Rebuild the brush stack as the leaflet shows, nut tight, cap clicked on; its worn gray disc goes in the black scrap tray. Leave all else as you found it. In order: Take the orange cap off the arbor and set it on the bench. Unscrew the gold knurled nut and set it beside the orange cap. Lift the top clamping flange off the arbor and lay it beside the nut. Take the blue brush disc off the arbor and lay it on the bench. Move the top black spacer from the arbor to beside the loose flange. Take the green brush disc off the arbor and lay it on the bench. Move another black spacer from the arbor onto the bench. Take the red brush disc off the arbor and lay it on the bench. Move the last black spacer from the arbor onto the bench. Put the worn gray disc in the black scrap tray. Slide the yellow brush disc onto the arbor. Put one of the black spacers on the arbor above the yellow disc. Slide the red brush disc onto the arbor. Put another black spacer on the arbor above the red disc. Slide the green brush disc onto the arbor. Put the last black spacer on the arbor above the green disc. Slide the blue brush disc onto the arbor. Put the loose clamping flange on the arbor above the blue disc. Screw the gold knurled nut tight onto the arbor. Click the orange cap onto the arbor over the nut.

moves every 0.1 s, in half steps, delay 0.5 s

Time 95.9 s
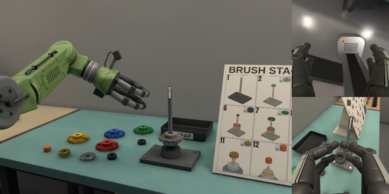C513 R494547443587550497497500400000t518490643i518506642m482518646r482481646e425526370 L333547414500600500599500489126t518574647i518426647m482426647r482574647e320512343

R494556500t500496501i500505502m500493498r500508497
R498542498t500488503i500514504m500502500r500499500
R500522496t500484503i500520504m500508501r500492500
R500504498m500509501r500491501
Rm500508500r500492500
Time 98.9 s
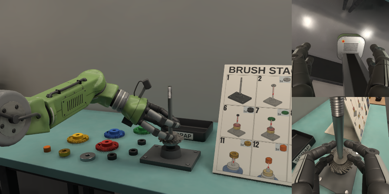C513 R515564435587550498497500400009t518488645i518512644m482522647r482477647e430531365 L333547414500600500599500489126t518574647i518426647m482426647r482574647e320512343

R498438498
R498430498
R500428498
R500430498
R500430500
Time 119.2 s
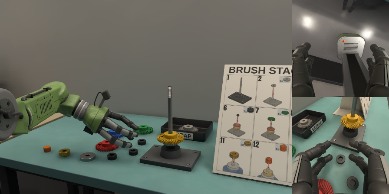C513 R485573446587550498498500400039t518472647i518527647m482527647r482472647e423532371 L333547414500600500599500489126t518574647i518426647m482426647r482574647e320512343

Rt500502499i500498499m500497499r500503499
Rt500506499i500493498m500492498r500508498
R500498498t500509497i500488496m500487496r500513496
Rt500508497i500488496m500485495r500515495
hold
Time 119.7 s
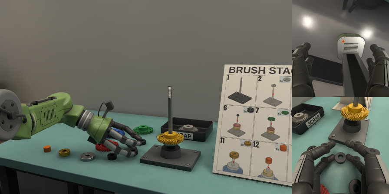C513 R487581446587550498497500400020t518482646i518517647m482520647r482480647e423533373 L333547414500600500599500489126t518574647i518426647m482426647r482574647e320512343

R500498498
R500494498
R500476498
R502452498
R506432494
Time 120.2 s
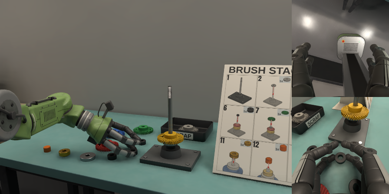C513 R487581446587550498498500400001t518490644i518507643m482518647r482481647e423533373 L333547414500600500599500489126t518574647i518426647m482426647r482574647e320512343

R511418493
R519410491
R525406490
R527404488
R529402488
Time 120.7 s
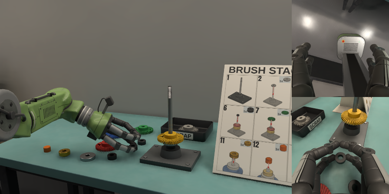C513 R487576446587550498498500400000t518491643i518505643m482518647r482481647e423532371 L333547414500600500599500489126t518574647i518426647m482426647r482574647e320512343

R529402488
R529404486
R535408482
R546414479
R562438474
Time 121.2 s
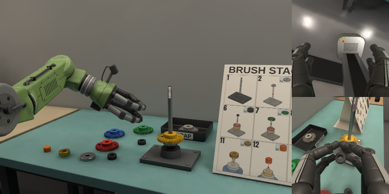C513 R492551444586550499498501400000t518491643i518505643m482518647r482481647e425528369 L333547414500600500599500489126t518574647i518426647m482426647r482574647e320512343

R572464471
R556494474
R533516484
R513516493
R500504496
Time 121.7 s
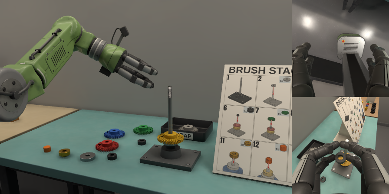C513 R502526440587550498498500400000t518491643i518505643m482518647r482481647e428522372 L333547414500600500599500489126t518574647i518426647m482426647r482574647e320512343

hold
R498500498
hold
hold
R500502498
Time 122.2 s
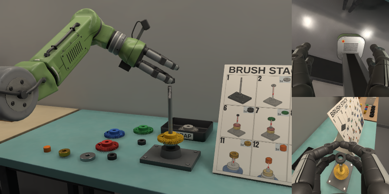C513 R515525435587550498498500400000t518491643i518505643m482518647r482481647e433522371 L333547414500600500599500489126t518574647i518426647m482426647r482574647e320512343

R500504498
R498506498
R498508498
R498510498
R498508498
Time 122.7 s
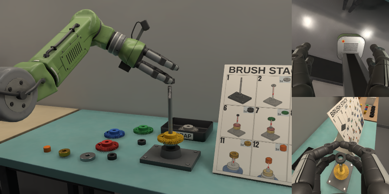C513 R515525435587550498498500400000t518491643i518505643m482518647r482481647e433522370 L333547414500600500599500489126t518574647i518426647m482426647r482574647e320512343

hold
hold
hold
hold
hold
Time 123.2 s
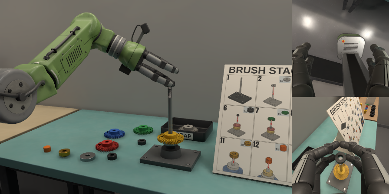C513 R515527435587550498498500400000t518491643i518505643m482518647r482481647e432523370 L333547414500600500599500489126t518574647i518426647m482426647r482574647e320512343

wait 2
R498514498
R498532498
R498546496
R500554498
R500558498
R498558498
R498560498
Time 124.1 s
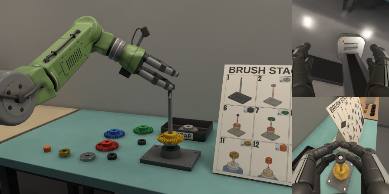C513 R515530435587550498498500400000t518491643i518505643m482518647r482481647e432523369 L333547414500600500599500489126t518574647i518426647m482426647r482574647e320512343

R498560498
R498556498
R498552498i500499499
R498542498t500496501i500504501m500491497r500509497
R498530498t500488503i500514503m500501499r500499499
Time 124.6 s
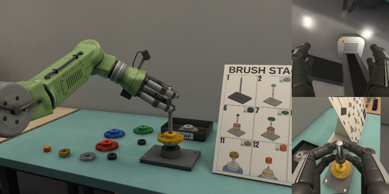C513 R515546435587550498497500400000t518491643i518505643m482518647r482481647e431528367 L333547414500600500599500489126t518574647i518426647m482426647r482574647e320512343

R500516498t500483503i500520504m500508500r500492500
Rt500486502i500518503m500509500r500491500
Rm500508500
R498498498m500504500r500497500
R494496498t500498500i500503500m500502500r500498500
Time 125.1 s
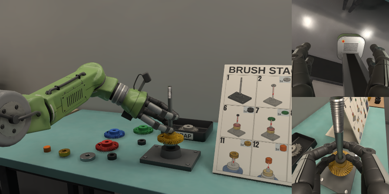C513 R515560435587550498497500400002t518489644i518507643m482519647r482481647e430531365 L333547414500600500599500489126t518574647i518426647m482426647r482574647e320512343

R480490499t500495500i500505500m500504500r500496500
R462480499t500496500i500504500
R446474500
R438476504
R435486512
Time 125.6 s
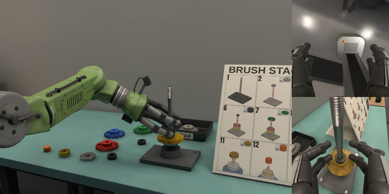C513 R515561435587550498498500400038t518473647i518527647m482528647r482472647e430532365 L333547414500600500599500489126t518574647i518426647m482426647r482574647e320512343

R432498521500498500500
R432512533
R433524539500496500500
R435526542500496500500
R435526540500496500500
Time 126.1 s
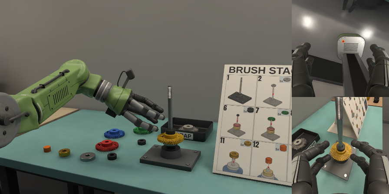C513 R502556436587550499498501400046t518469647i518531647m482532647r482469647e427532363 L333547414500600500599500489126t518574647i518426647m482426647r482574647e320512343

R435528542500496500500
R435528542500496502500
R435526542500494502500
R437526538
R450522531500496502500
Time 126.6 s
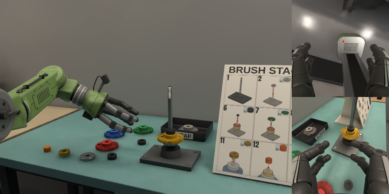C513 R484561446587549501501500400047t518469647i518531647m482532647r482469647e422531368 L333547414500600500599500489126t518574647i518426647m482426647r482574647e320512343

R462514523
R481506511
R494500502502498500500
hold
hold
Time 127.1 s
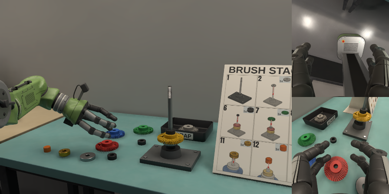C513 R466569457587549504505500400047t518469647i518531647m482532647r482469647e417529378 L333547414500600500599500489126t518574647i518426647m482426647r482574647e320512343

hold
hold
R502500500
hold
hold
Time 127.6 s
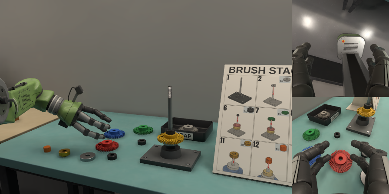C513 R462571460587549505506500400047t518469647i518531647m482532647r482469647e415528380 L333547414500600500599500489126t518574647i518426647m482426647r482574647e320512343

hold
R508516497
R514534497t500503500i500497500m500497500r500503500
R510538499t500508500i500492500m500492500r500508500
R504532500t500512500i500488500m500488500r500512500
R502520498t500512500i500488500m500488500r500512500
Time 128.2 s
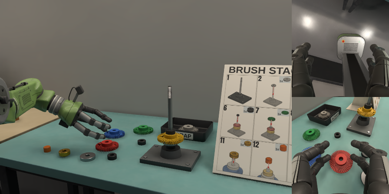C513 R463571460587550506506500400047t518469647i518531647m482532647r482469647e415528381 L333547414500600500599500489126t518574647i518426647m482426647r482574647e320512343

Rt500502499i500498499m500498499r500502499
Rt500501499i500496498m500494498r500506498
Rt500503498i500493497m500489496r500511496
Rt500506498i500490497m500487496r500513496
Ri500493498
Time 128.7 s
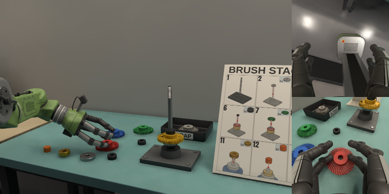C513 R465579460587549505506500400028t518479647i518523647m482524647r482477647e416528382 L333547414500600500599500489126t518574647i518426647m482426647r482574647e320512343

hold
hold
R500478496
R502452494
R515428491
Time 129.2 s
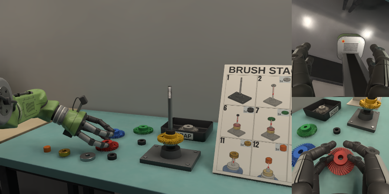C513 R465579460587549506506501400011t518485644i518512644m482523646r482478646e416529382 L333547414500600500599500489126t518574647i518426647m482426647r482574647e320512343

R529420484500502500500
R546418477500504500500
R556418472
R560420470498504498500
R558420468
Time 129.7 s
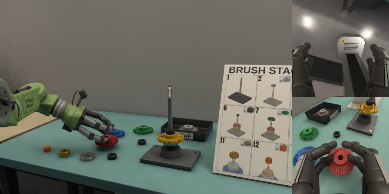C513 R466570459587550506507500400008t518486644i518510643m482522646r482478646e416528379 L333547414500600500599500489126t518574647i518426647m482426647r482574647e320512343

R558420468500504500500
R558420468500504500500
R560418468500504498500
R560420468500504498500
R562426466500506500500
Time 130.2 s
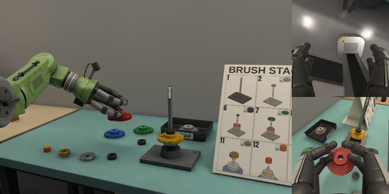C513 R479550453587550504504500400008t518486644i518510643m482522646r482478646e420527374 L333547414500600500599500489126t518574647i518426647m482426647r482574647e320512343

R569432465
R577448461500504498500
R577468459500504498500
R558496468500504498500
R533518480
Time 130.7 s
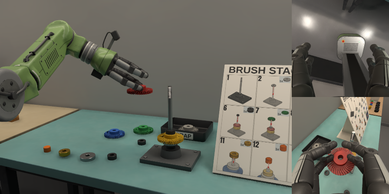C513 R496529445586550501501500400008t518486644i518510643m482522646r482478646e426523372 L333547414500600500599500489126t518574647i518426647m482426647r482574647e320512343

R513518489
R500506496
hold
hold
hold
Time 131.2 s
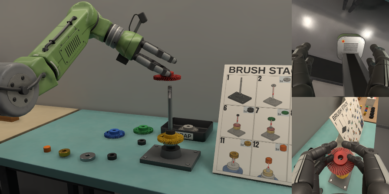C513 R514521436587550498497500400008t518486644i518510643m482522646r482478646e433520372 L333547414500600500599500489126t518574647i518426647m482426647r482574647e320512343

hold
R498498498
hold
hold
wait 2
R498500498
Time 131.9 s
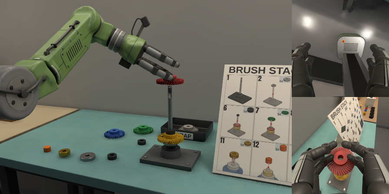C513 R515523435587550498498500400008t518486644i518510643m482522646r482478646e433522371 L333547414500600500599500489126t518574647i518426647m482426647r482574647e320512343

R498504498
R498506498
R498508498
R498508498
R498508498
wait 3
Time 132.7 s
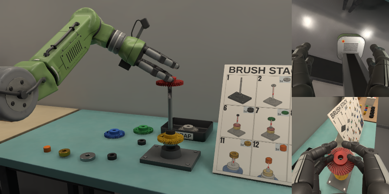C513 R515524435587550498498500400008t518486644i518510643m482522646r482478646e433522371 L333547414500600500599500489126t518574647i518426647m482426647r482574647e320512343

R500516498
R500536498
R498552496
R498562496
R498566498
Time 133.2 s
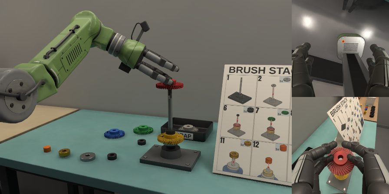C513 R515525435587550498498500400008t518486644i518510643m482522646r482478646e432523370 L333547414500600500599500489126t518574647i518426647m482426647r482574647e320512343

R498566498
R498564498
R498562498i500501500
R498550498t500496501i500505501m500493498r500507498
R498536498t500488502i500514503m500502500r500498500
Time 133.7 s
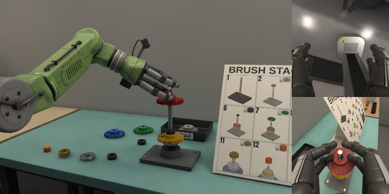C513 R515538435587550498497500400008t518486644i518510643m482522646r482478646e432526368 L333547414500600500599500489126t518574647i518426647m482426647r482574647e320512343

R498518498t500484502i500519503m500508500r500492500
Rt500487501i500516502m500509500r500491500
Rt500493501m500509500r500491500
Rm500507500r500493500
R498498498
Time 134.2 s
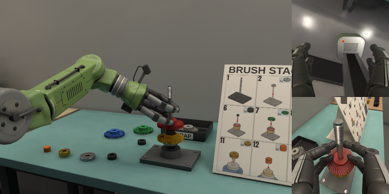C513 R515554435587549498497500400013t518484645i518513644m482522646r482477646e431530366 L333547414500600500599500489126t518574647i518426647m482426647r482574647e320512343

R482490499m500503501
R462482499m500501501
R448476502m500498501r500502501
R441478506m500497500
R444494520500498500500r500503500
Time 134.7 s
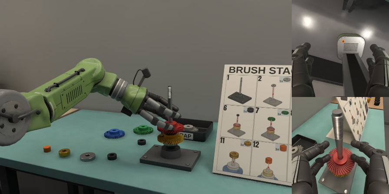C513 R515556435587550498498500400047t518468647i518531646m482534646r482466646e430531365 L333547414500600500599500489126t518574647i518426647m482426647r482574647e320512343

R453514539
R466532552500496500500m500499500
R476544558t500503500i500498501m500497500r500503500
R480550561500494502500t500503499i500497500m500496499
R480548561500492502500t500506498i500491498m500491498r500509498
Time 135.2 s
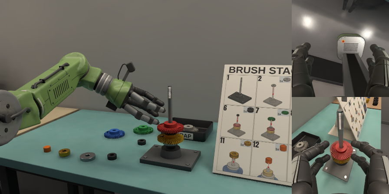C513 R501552437587550499499500400047t518468647i518531646m482533647r482467647e426531364 L333547414500600500599500489126t518574647i518426647m482426647r482574647e320512343

R480548559t500501500i500499500m500499500r500501500
R482546557502494500500t500503500i500496499m500496499r500504499
R485536547t500499501i500502501m500501501r500498501
R488526533502494502500
R493514516
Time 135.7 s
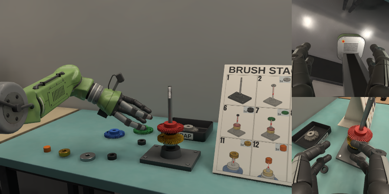C513 R495562452587550501502500400042t518471646i518529646m482529646r482471647e426529374 L333547414500600500599500489126t518574647i518426647m482426647r482574647e320512343

R498504502
hold
R500498498500500500500
hold
hold
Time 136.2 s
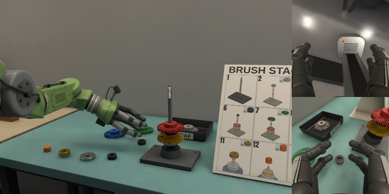C513 R491573465587550505506500400038t518473646i518527646m482527647r482473646e426525386 L333547414500600500599500489126t518574647i518426647m482426647r482574647e320512343

R508514501
R514530501t500503500i500498500m500497500r500503500
R512536499t500508500i500492500m500491500r500508500
R504532496t500512500i500488500m500488500r500512500
R500518496t500502499i500497499m500497499r500503499
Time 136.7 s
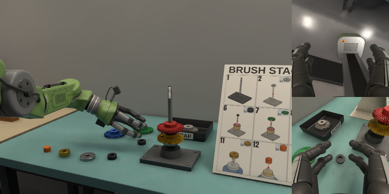C513 R491573465587550505506500400039t518472647i518527646m482527647r482473647e426525387 L333547414500600500599500489126t518574647i518426647m482426647r482574647e320512343

Rt500505499i500492498m500492498r500508498
Rt500507497i500490496m500488495r500512495
Ri500489496m500487495r500514495
hold
Ri500497499m500488496
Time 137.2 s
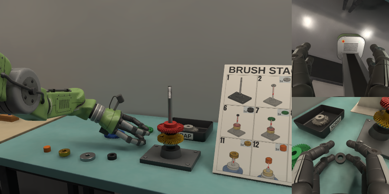C513 R493581465587550505506500400021t518482647i518519647m482519647r482480647e427525390 L333547414500600500599500489126t518574647i518426647m482426647r482574647e320512343

hold
hold
hold
hold
R500474498
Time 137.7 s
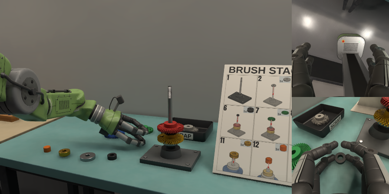C513 R493581465587550505506500400004t518489643i518508642m482518646r482481646e427525389 L333547414500600500599500489126t518574647i518426647m482426647r482574647e320512343

R502448496
R505430488
R511418481500502500500r500512496
R518408473
R522404467500504498500
R527404464
R527406464500504500500
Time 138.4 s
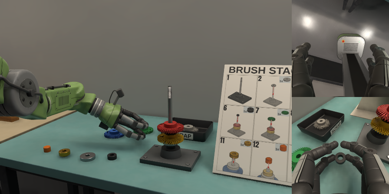C513 R493574465586550506506500400003t518489643i518508642m482518646r482481646e427525387 L333547414500600500599500489126t518574647i518426647m482426647r482574647e320512343

R525406464498506500500
R527406462
R531408456500504498500
R536416448500506498500
R542436439500508500500
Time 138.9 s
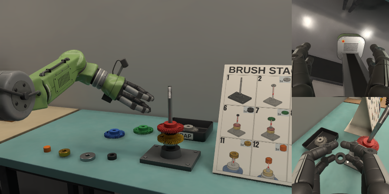C513 R499548457586550505505501400003t518489643i518508642m482518646r482481646e428525380 L333547414500600500599500489126t518574647i518426647m482426647r482574647e320512343

R547460433500508500500
R538494444
R522516465
R509516485
hold
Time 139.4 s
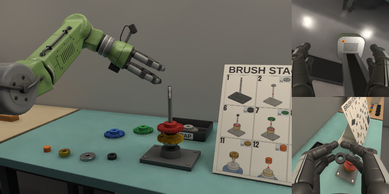C513 R508525445587550501501501400003t518489643i518508642m482518646r482481646e431521376 L333547414500600500599500489126t518574647i518426647m482426647r482574647e320512343

R498500498500502500500
hold
hold
hold
hold
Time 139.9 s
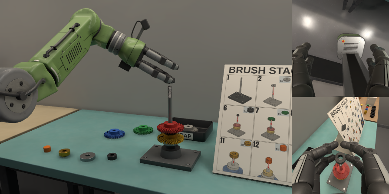C513 R515524435587550499498500400003t518489643i518508642m482518646r482481646e433522370 L333547414500600500599500489126t518574647i518426647m482426647r482574647e320512343

hold
R500502498
R500504498
R498506498
R498508498
R498510498
R500508498
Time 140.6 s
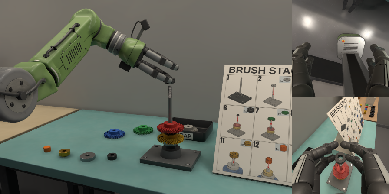C513 R515525435587550498498500400003t518489643i518508642m482518646r482481646e433522370 L333547414500600500599500489126t518574647i518426647m482426647r482574647e320512343

hold
hold
hold
R498514498
R498530498
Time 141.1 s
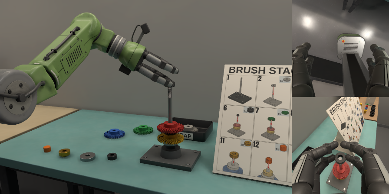C513 R515527435587550498497500400003t518489643i518508642m482518646r482481646e432523370 L333547414500600500599500489126t518574647i518426647m482426647r482574647e320512343

R498544498
R498552498
R498556498
R498556498
R498554498
R498552498
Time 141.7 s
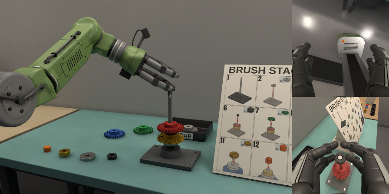C513 R515531435587550498497500400003t518489643i518508642m482518646r482481646e432524369 L333547414500600500599500489126t518574647i518426647m482426647r482574647e320512343

R498540498t500496501i500505502m500493498r500507498
R500528498t500489503i500513504m500502500r500498500
R500514498t500485503i500518504m500508501r500492501
Ri500515503m500509501r500492501
R498498498m500508500r500493500
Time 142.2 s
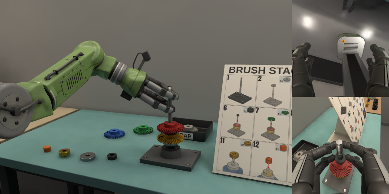C513 R515548435587550498497500400003t518489643i518508642m482518646r482481646e431529366 L333547414500600500599500489126t518574647i518426647m482426647r482574647e320512343

Rt500498500m500504500r500497500
R496496498t500498500i500503500m500502500r500498500
R478490498t500495500i500505500m500504500r500496500
R458480501t500496500i500504500
R444474504
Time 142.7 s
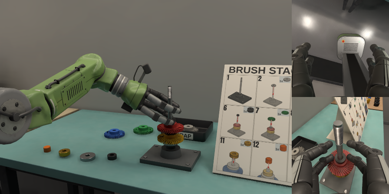C513 R515553435587550498497500400033t518475646i518524646m482524647r482475647e431530366 L333547414500600500599500489126t518574647i518426647m482426647r482574647e320512343

R439476510500496500500
R448492532500488500500
R462510558500480500500
R477524573500476500500
R487532577500472500500
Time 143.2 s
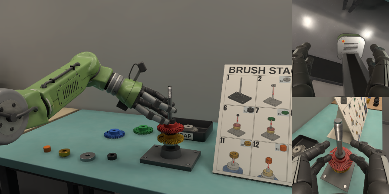C513 R510551435587550498498500400045t518469647i518531647m482530647r482470647e429530365 L333547414500600500599500489126t518574647i518426647m482426647r482574647e320512343

R491534578500470500500
R491532578502470500500
R489532577502470500500
R489532577502470500500
R489532579502470502500
